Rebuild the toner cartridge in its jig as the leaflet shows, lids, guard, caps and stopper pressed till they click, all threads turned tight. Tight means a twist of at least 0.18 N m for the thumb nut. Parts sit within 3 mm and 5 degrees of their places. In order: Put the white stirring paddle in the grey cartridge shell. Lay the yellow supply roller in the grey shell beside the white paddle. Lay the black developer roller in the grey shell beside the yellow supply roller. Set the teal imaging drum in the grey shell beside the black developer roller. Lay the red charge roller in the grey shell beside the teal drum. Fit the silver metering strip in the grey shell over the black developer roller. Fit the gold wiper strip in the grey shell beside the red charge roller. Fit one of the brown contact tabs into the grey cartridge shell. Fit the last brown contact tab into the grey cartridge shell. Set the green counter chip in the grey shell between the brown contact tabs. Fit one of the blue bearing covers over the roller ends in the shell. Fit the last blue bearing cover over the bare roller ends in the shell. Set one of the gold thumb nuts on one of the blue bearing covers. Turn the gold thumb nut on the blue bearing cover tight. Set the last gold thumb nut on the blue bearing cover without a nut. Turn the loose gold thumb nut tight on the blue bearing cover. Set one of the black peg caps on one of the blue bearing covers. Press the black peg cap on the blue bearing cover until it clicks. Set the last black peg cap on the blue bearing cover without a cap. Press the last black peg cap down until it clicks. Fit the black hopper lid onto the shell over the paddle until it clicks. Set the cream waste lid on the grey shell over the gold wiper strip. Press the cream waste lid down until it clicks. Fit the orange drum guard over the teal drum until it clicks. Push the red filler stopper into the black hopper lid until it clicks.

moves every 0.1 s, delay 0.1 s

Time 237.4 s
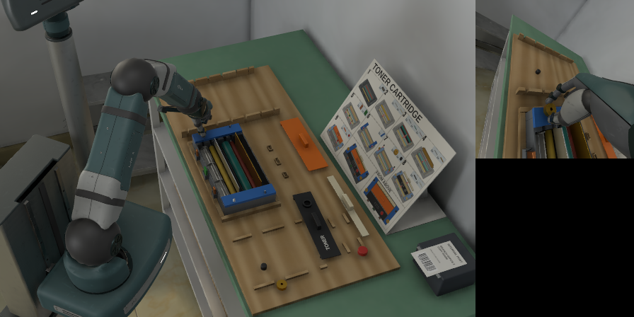C545 R475828608500600500533500594004t505533625i526559626m506545569e449714520

Rt513514495i495487494
Ri495487494
Rt511516494i496486494
hold
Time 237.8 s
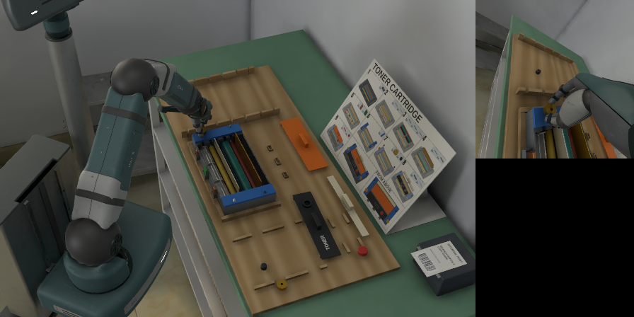C545 R475829608500600500533500594009t511529624i519563625m506545569e449714520

Rt503499500i497501500
Rt500496500i498504500
Rt500494500i499505500
Rt497496500i502504500
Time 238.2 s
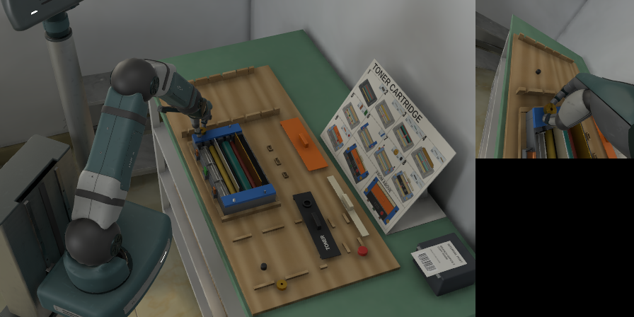C545 R475829608500600500533500594014t515527624i515566625m506545569e449714520

Rt492499500i508501500
Rt487504500i513496500
Rt486507500i514493500
Rt492508500i508492500
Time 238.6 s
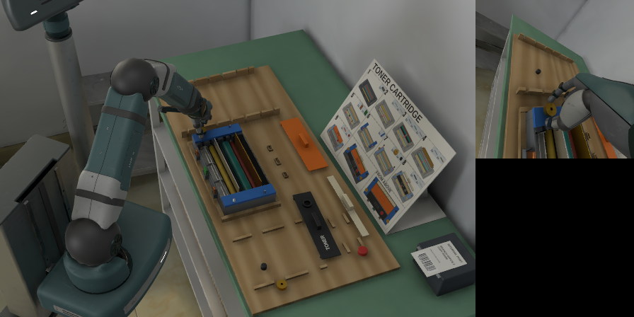C545 R475829608500600500533500594016t507525624i523568626m506545569e449714520

Rt501511499i499490498
Rt510515498i493485496
Rt512516497i492484495
Rt513509499i494489496
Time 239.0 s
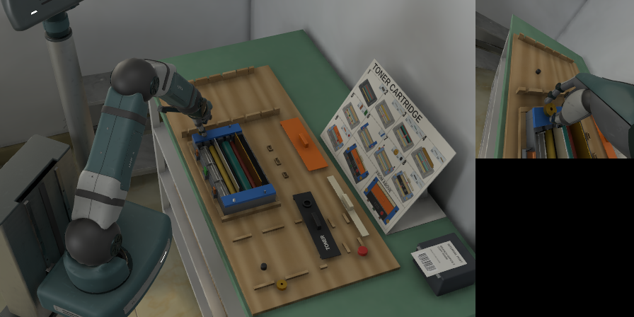C545 R475829608500600500533500594001t502535624i529557625m506545569e449714520

Ri494489496
Rt513509498i493489495
Rt513511497
Rt514512495i494488494
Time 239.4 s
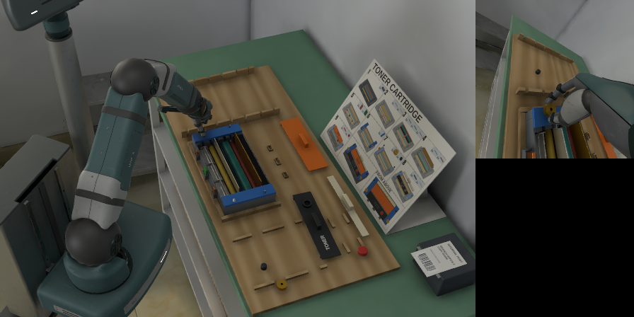C545 R475828608500600500533500594004t504532625i526559626m506545569e449714520

Ri494487494
Rt513515495
Ri496485495
Rt510517495
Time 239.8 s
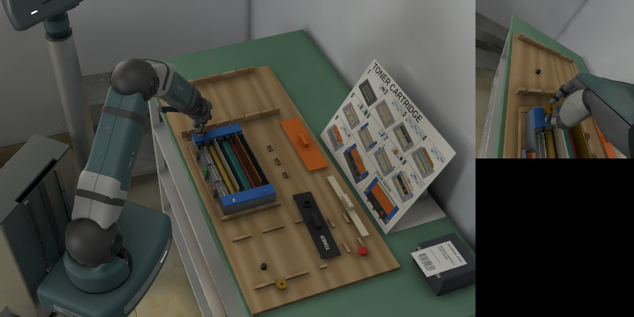C545 R475829608500600500533500594009t510529624i519563625m506545569e449714520

Rt503498500i498503500
Rt501495500i499505500
Rt499495500i501505500
Rt494497500i505502500
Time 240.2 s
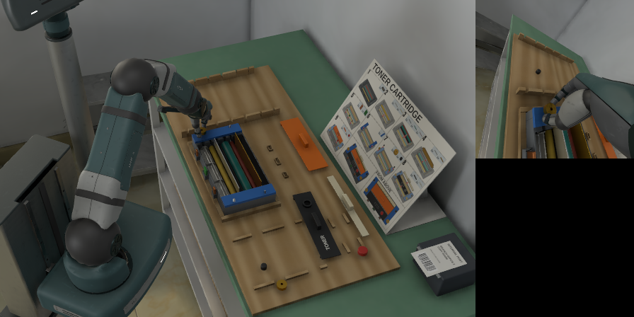C545 R475829608500600500533500594015t515526624i515567626m506545569e449714520

Rt488501500i511498500
R500500500t485506500i514494500
Rt489508499i511492499
Rt497510499i503491499
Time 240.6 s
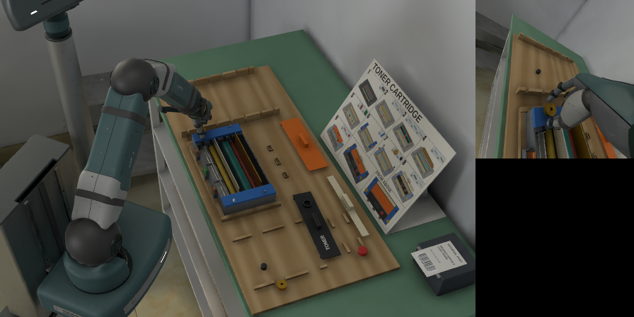C545 R475829608500600500533500594014t503526625i526566626m506545569e449714520

Rt507513499i495487497
Rt512515498i492484495
Rt514510499i493488496
hold
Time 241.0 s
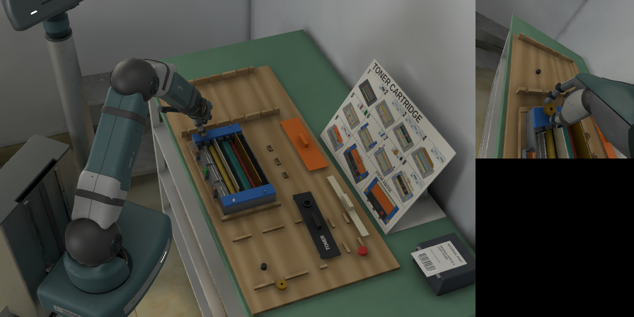C545 R475829608500600500533500594001t501535624i529557625m506545569e449714520

Rt513510498i493489495
Rt513511497
Rt514512496i494488494
Rt514513495i494487494
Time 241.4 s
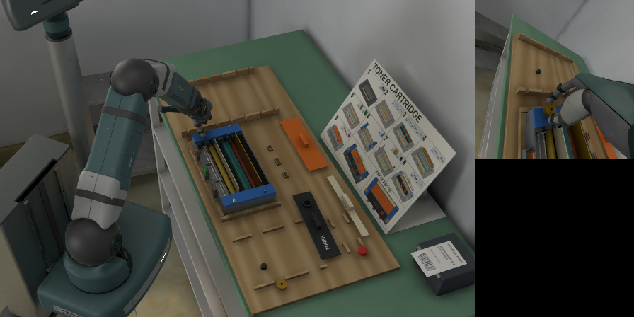C545 R475829608500600500533500594005t504532624i525560625m506545569e449714520

Rt514514495i494486494
Ri495485495
Rt511517495
Rt504499500i497501500
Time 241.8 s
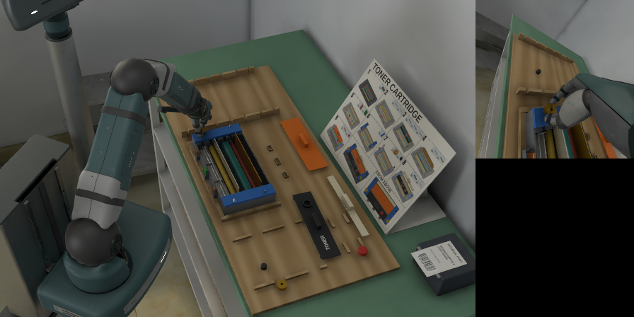C545 R475829608500600500533500594010t512529624i517564626m506545569e449714520

Rt502496500i499504500
Rt500495500i499505500
Rt496497500i503503500
Rt490500500i509500500
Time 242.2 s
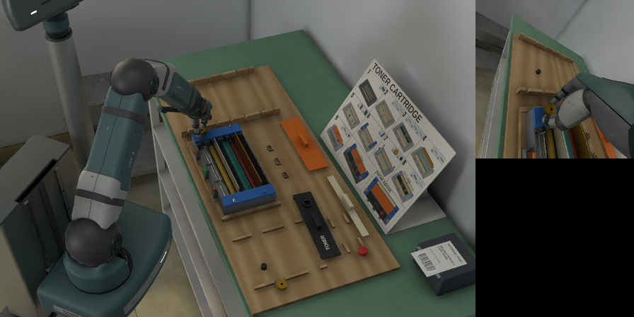C545 R475829608500600500533500594016t515525624i515568626m506545569e449714520

Rt486504500i514495500
Rt486507500i513493500
Rt493509499i506492499
Rt504512499i498489498
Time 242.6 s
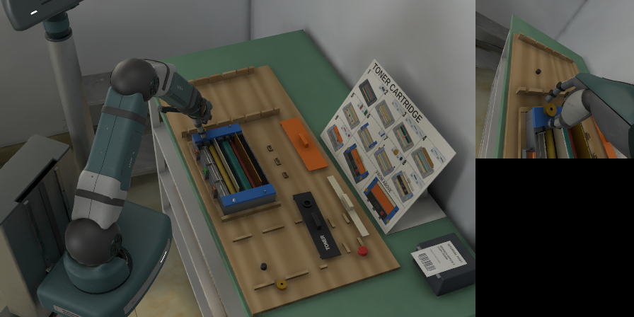C545 R475829608500600500533500594010t499529625i531563626m506545569e449714520

Rt511515498i492485496
Rt512515498i492485495
Rt514509499i494488496
Ri494489495
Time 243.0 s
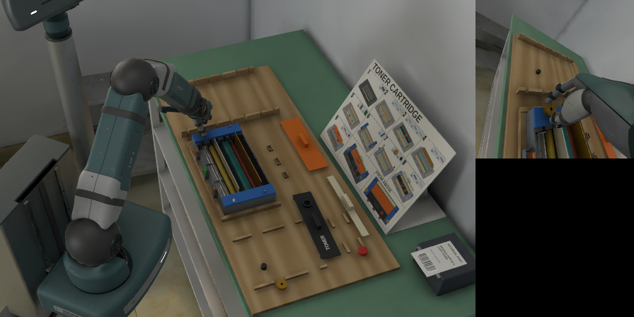C545 R475829608500600500533500594002t501535624i528558626m506545569e449714520

Rt514510497
Rt514511496i494488494
Rt514513495i494487494
Rt514514495i494486494
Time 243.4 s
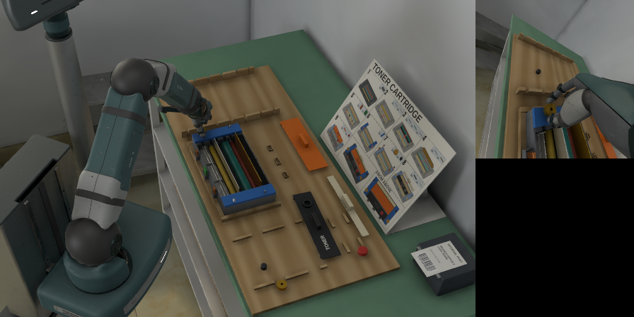C545 R475829608500600500533500594006t506531624i525561625m506545569e449714520

Ri495486495
Rt511517495i496485495
hold
Rt503497500i498503500
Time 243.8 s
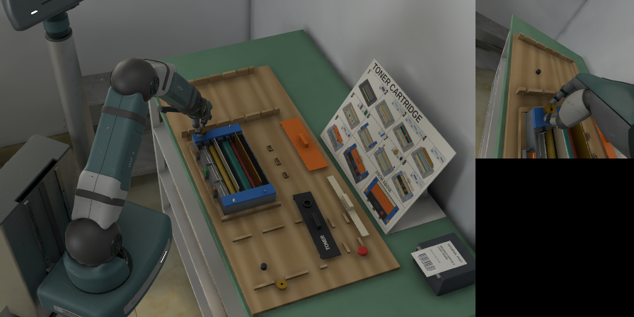C545 R475829608500600500533500594010t514529624i516564626m506545569e449714520

Rt501495500i500505500
Rt498495500i502505500
Rt492498500i506502500
Rt487502500i512497500
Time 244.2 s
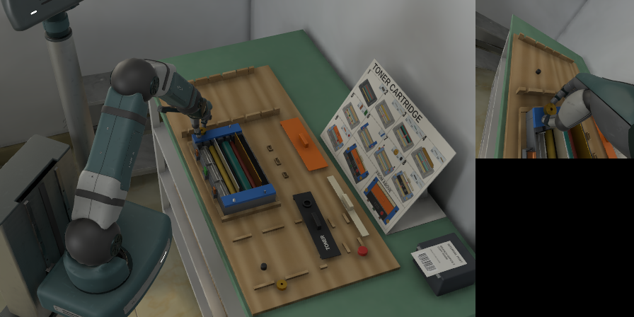C545 R475829608500600500533500594017t514524624i516569626m506545569e449714520

Rt485507500i514493500
Rt490508499i509492499
Rt499511499i501490498
Rt508514499i494486497
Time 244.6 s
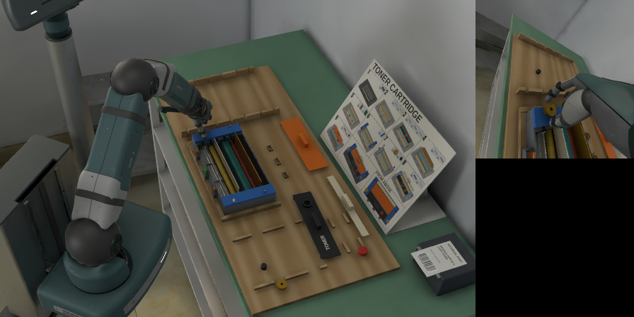C545 R475829608500600500533500594007t499531624i531561625m506545569e449714520

Rt512515498i492484495
Rt514510499i493488496
hold
Rt514510498i494489495
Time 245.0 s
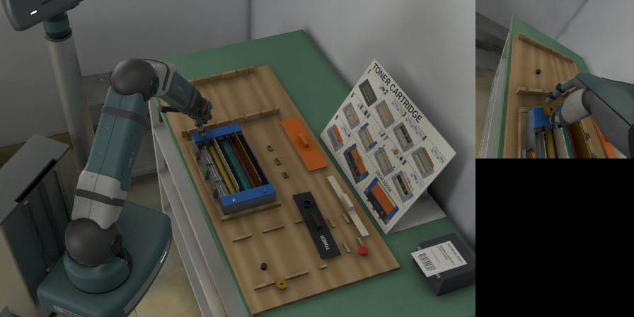C545 R475829608500600500533500594002t502534624i527558626m506545569e449714520

Rt514511497i494488495
Rt514512496i493488494
Rt514514495
Rt513515494i495486494
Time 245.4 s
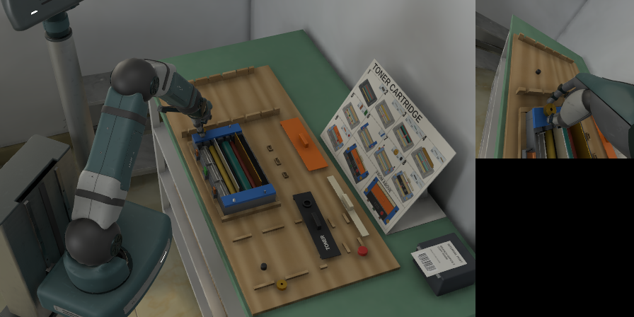C545 R475829608500600500533500594007t506531625i523561626m506545569e449714520

Rt512516494
Ri498484495
Rt503498500i497502500
Rt501495500i498505500
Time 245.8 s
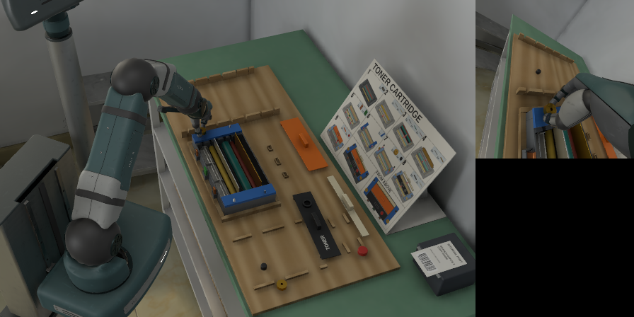C545 R475829608500600500533500594010t514529624i517564625m506545569e449714520

Ri500505500
Rt495497500i504502500
Rt489501500i510499500
Rt485505500i514495500
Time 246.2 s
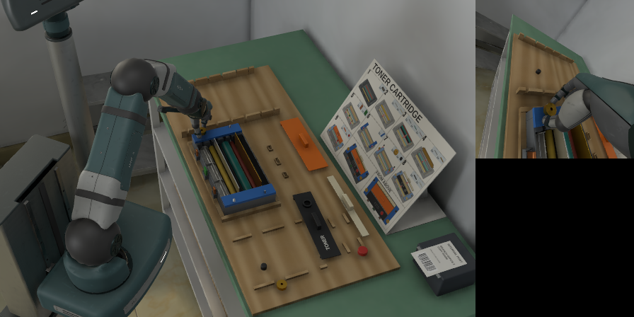C545 R475829608500600500533500594017t514524624i516569626m506545569e449714520

Rt487507500i513493500
Rt495509500i505491499
Rt505513499i496488497
Rt512516498i491484495
